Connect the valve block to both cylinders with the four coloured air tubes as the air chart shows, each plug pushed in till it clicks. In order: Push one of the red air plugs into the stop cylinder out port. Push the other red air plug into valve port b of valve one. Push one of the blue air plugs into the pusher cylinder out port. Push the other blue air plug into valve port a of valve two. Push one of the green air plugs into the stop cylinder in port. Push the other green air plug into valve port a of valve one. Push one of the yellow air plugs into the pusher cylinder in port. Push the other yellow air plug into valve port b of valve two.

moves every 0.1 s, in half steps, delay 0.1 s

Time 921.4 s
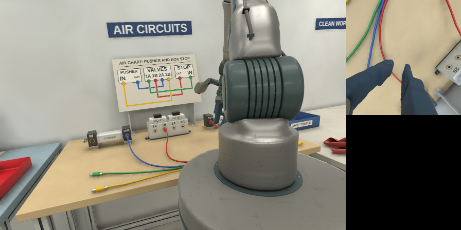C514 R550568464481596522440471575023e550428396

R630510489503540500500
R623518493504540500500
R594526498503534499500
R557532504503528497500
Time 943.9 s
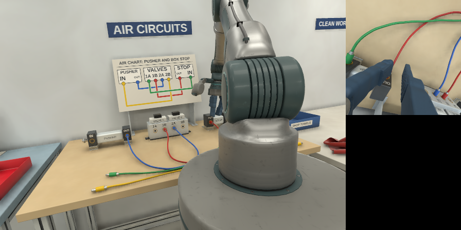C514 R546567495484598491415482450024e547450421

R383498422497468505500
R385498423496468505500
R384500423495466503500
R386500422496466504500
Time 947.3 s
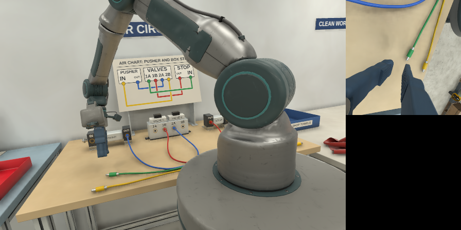C514 R428576415507595468519468407024e477449391

R536518480500512500500
R540520478500516500500
R539526477500518500500
R534530477500518500500
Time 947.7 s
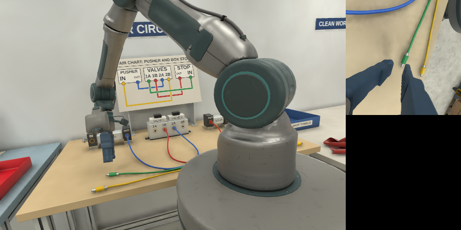C514 R434580410504595468510468406024e479447391

R527534477500514500500
R520536478500510500500
R511532483500506500500
R507526488500502500494
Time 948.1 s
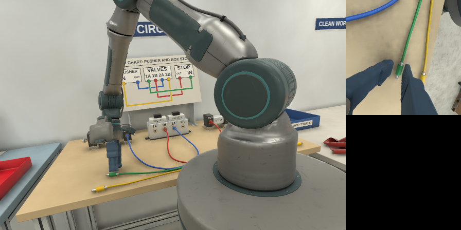C514 R439588406501595468502468405024e479447392

R504516492
R502508494
R500502498
R502502498
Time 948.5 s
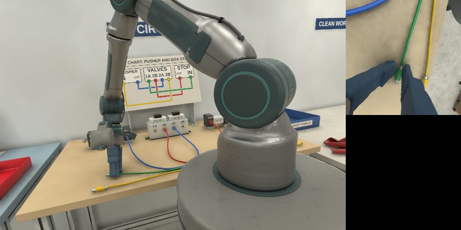C514 R439591405501595467501467405018e478449393

R502502498
R502504498
hold
R502502496500500500483
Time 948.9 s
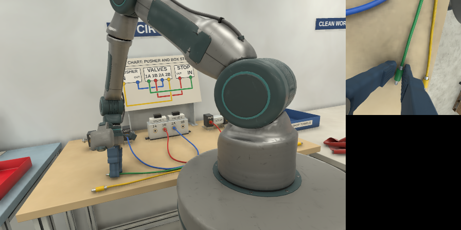C514 R439592405501595468501468405017e477450393

hold
hold
hold
hold
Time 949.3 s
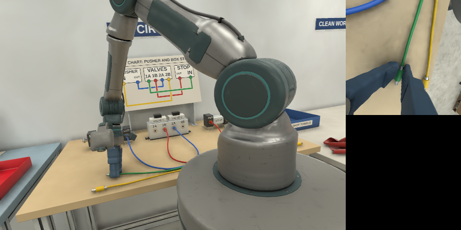C514 R439592405501595468501468405012e477450393

hold
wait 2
R502478498502510500500
R502454502502524500500
R506422516504538500500
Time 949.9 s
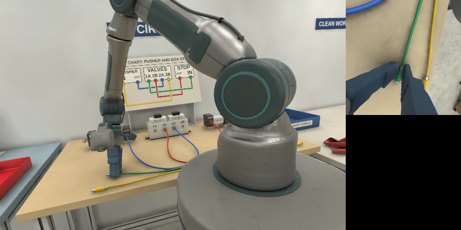C514 R439591405500595468499468405012e478449393

R515408534506546500500
R531418563506550499500
R546442589506552499500
R555470609505554496500
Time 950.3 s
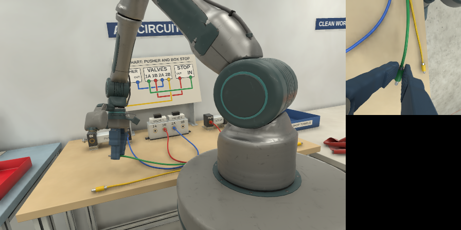C514 R442575412491596473470472409012e489437389

R557488615507554495500
R561498615508552494500
R562500615508552494500
R562500615506552495500
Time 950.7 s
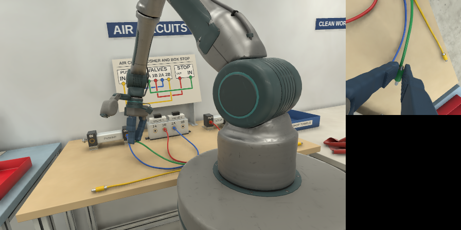C514 R454572435484597481437475426012e499437396

R561500617506552494500
R559504616506552492500
R555512614506550492500
R542526606504542493500
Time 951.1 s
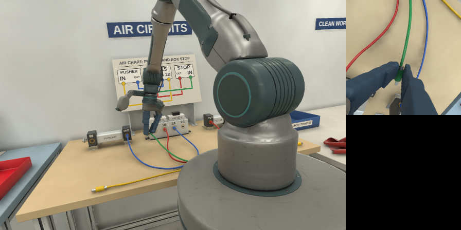C514 R466572459483598490414480454012e506441405

R525540590504532495500
R509544563
R501536538502506499500
R498520516
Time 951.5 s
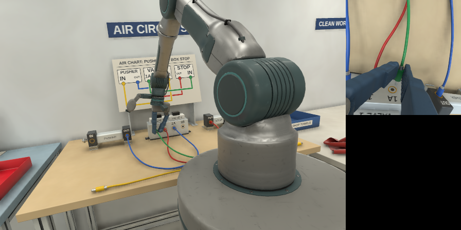C514 R472579478485599495405484475012e508450416

hold
hold
hold
R497496503
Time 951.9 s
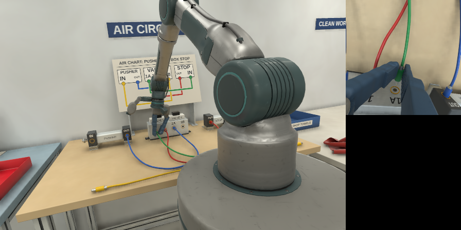C514 R472582480485599496404484476012e507453418

R495496511
R494496513
R497498512
R499496512
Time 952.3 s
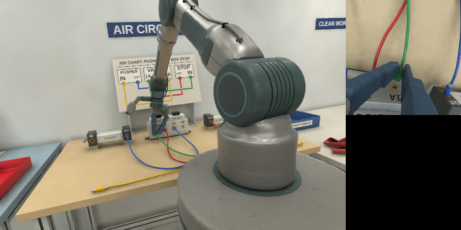C514 R470582482485599495404484475012e507454419

R499496512
R498496514
R496496515
R495496517
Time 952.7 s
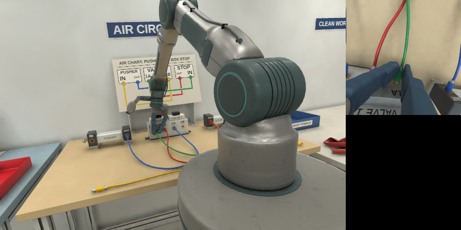C514 R470582485485599495404484476012e506456420

R495496517
R496498515
hold
R497498503
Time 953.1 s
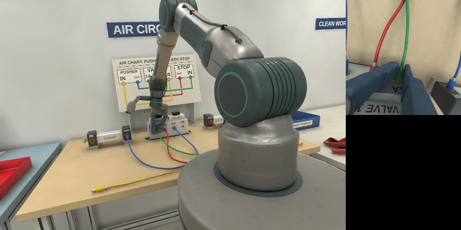C514 R470582487485599495404485476012e506458421

R499496496
R500496494
R502496492
R503496490
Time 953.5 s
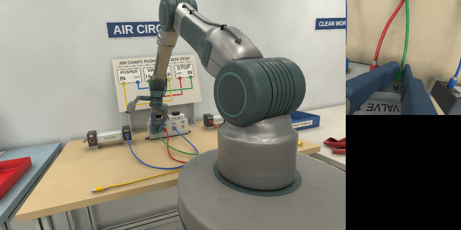C514 R469582487485599496404485476012e506457421

hold
hold
R503496497500500500500
hold
hold
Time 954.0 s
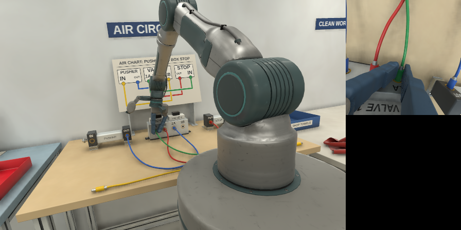C514 R469582487485599496404484475012e506457420

hold
R502496499
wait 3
R502498499500500500512
hold
hold
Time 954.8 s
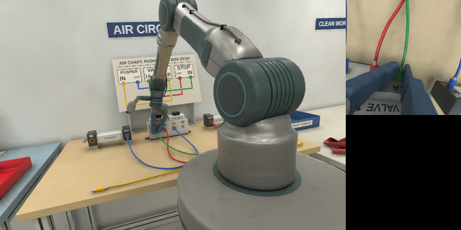C514 R469582487485599496404484475013e506457421

hold
hold
R503486497
R504470493
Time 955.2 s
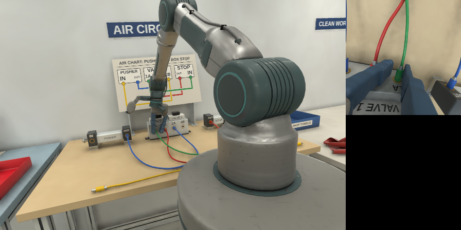C514 R469582487485599496404484475024e506457421

R502450478499492502500
R497438460499482502500
R486442435499468504500
R475456411499454504500
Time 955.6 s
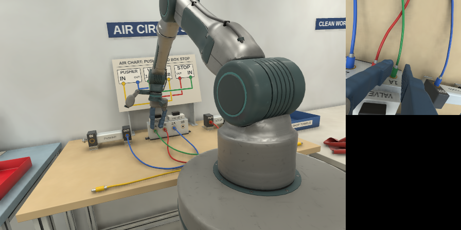C514 R469572482484599495407483468024e508451416

R469474396498446506500
R464486391495444504500
R464494390495444504500
R463498393493444505500
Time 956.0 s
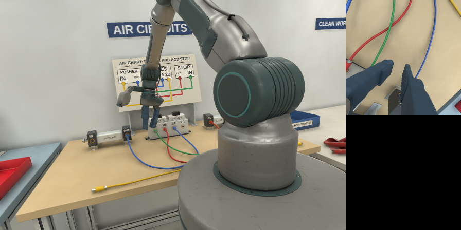C514 R462568461485598487426480436024e505442406

R465498391493444504500
R466500391493444504500
R465500389492446503500
R466500391492446502500
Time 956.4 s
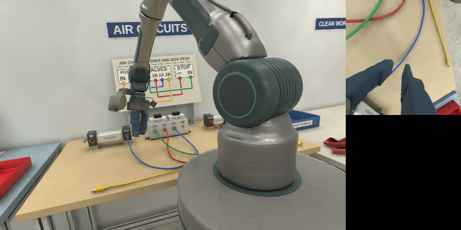C514 R454568439489597478457476413024e500438398

R467502392494444502500
R468504393494444502500
R471508398492444501500
R475510410492446501500
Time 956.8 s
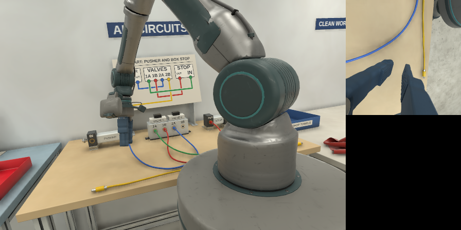C514 R447569417498596472495472404024e493436390

R484516430492452500500
R494520453494462499500
R499516475496478499500
R501506490498492499500
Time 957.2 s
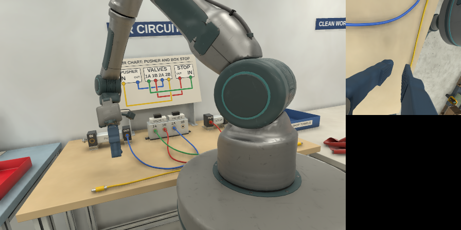C514 R444573405508595469525468409024e486438386

hold
R503496499
hold
B496504500
B487513500
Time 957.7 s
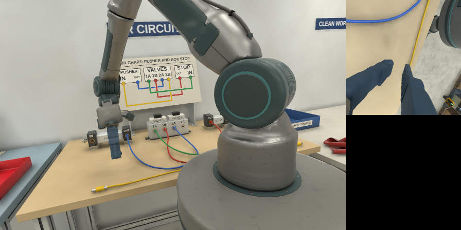C514 R444573404509595469526467409024e485439386

B476524500
B468531500
B468531499
B475524499
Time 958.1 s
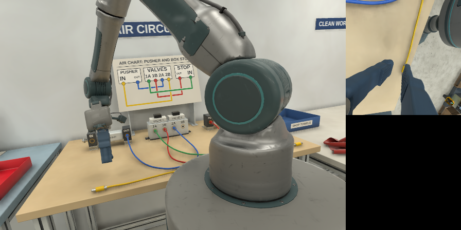C514 R436573396509595469526467409024e477439377

B487513500
hold
hold
hold
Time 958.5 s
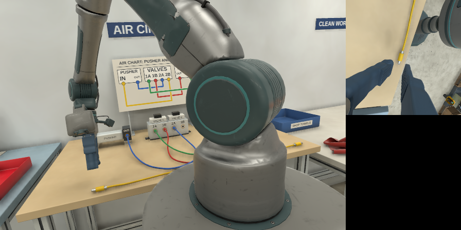C514 R430573389509595469526467409024e471439370

hold
R506512494
R517528493
R522542490
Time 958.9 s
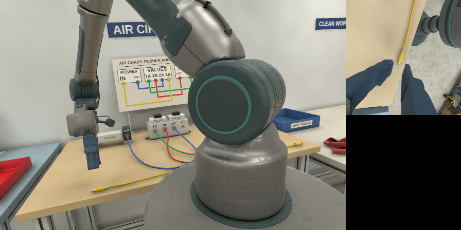C514 R430574389509595469526467409024e471439370

R521546488
R519548487
R516546484
R511540487
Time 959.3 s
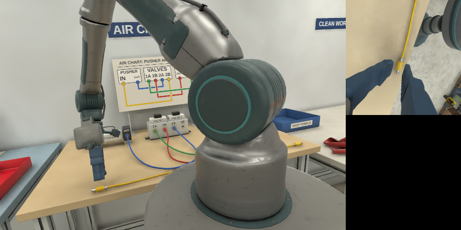C514 R434584387509594468526467409024e468443373

R506530487502500501494
R504518493
R504508495
R503504499
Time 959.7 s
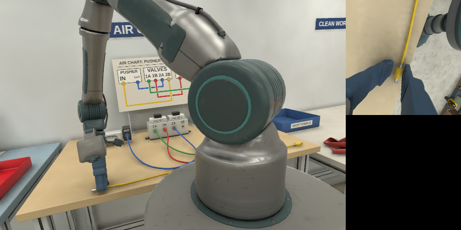C514 R435591385509595469526468409019e465446375

R503502499
R501502498
R501502496500500500482
hold
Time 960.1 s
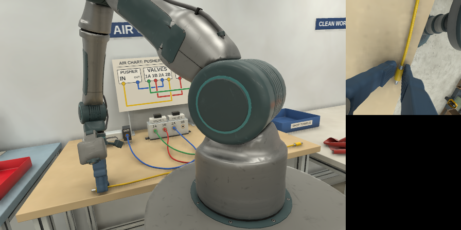C514 R435592385509595469526468409017e465447375

hold
hold
hold
hold
R501482498500510500500
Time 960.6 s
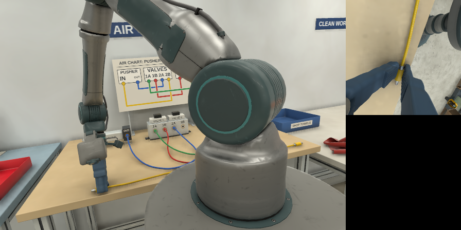C514 R435592385509595469526468409012e464447375

R500460500502522501500
R495432509504538501500
R489416522506550501500
R472418548506554501500
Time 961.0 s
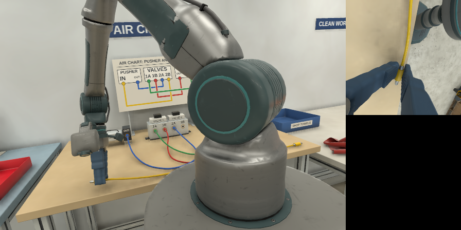C514 R434583386503595470508470405012e469442373

R456434572506556500500
R446460592504556498500
R442482599506556499500
R442496603506554499500
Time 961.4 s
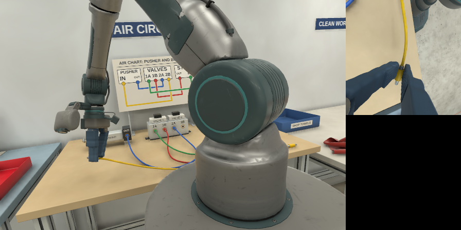C514 R425572402493596474469473409012e475437373

R441498602508554499500
R441498604508556498500
R441496603508556498500
R441496605506556498500
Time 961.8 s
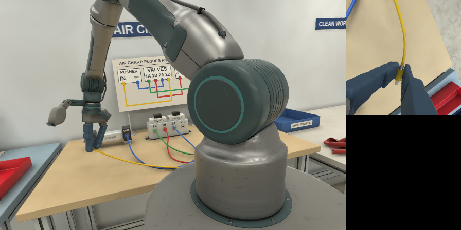C514 R413572423486598483435478427012e472445381

R443500603506554497500
R444506603505554497500
R448516600505554496500
R457528591506544497500
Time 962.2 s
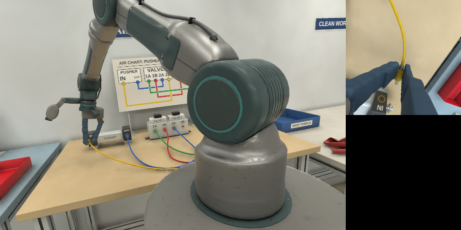C514 R401573445485598491412482457012e467457389

R467538573505532498500
R480538550504518499500
R491530531
R499516512
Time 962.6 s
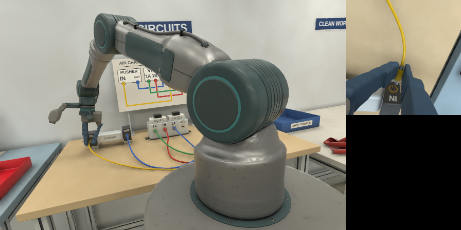C514 R395580459486599496404485476012e461474396

R501504502
hold
hold
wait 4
R501498504
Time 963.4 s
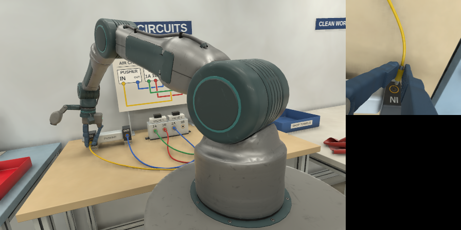C514 R394582460485599497404485475012e461476397

R499498510
R498498514
R498498514
R499498512
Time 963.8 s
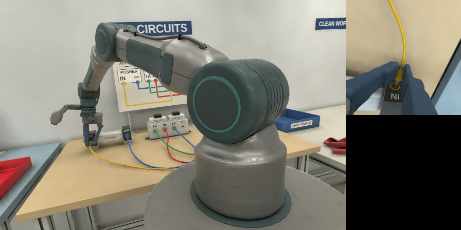C514 R394582462485599496404485475012e461479398

R499496512
R499496512
R496496515
R495496517
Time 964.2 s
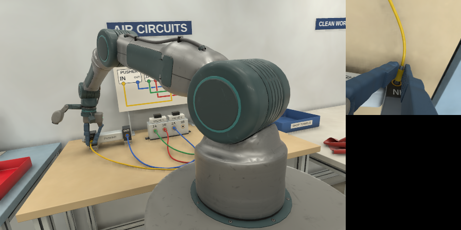C514 R393582465486599496404485475012e460482400

R496496515
R496498515
hold
R499496502
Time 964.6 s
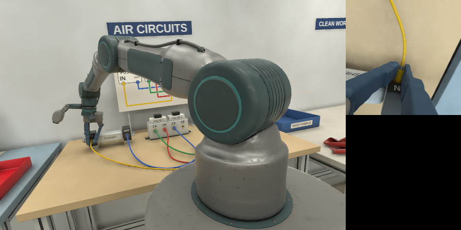C514 R393582467486599496404485476012e460487401

R501496496
R502496492
R503496490
hold
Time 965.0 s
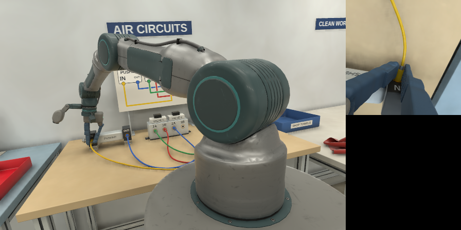C514 R393582467485599497404485475012e460485401

hold
R503494497
R503494497500500500500
hold
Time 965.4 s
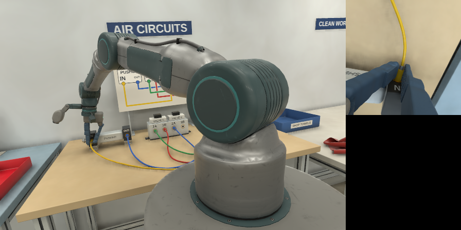C514 R393582467485599497404485475012e460484400

hold
R504496495502500501512
hold
R504494495500500500500
R502496499
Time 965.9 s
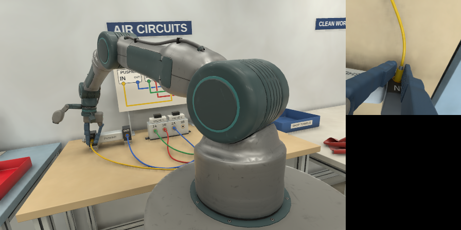C514 R393582467485599497404485475024e460484400

R502496499
R505482495
R510460493499500502500
R537440487499504502500
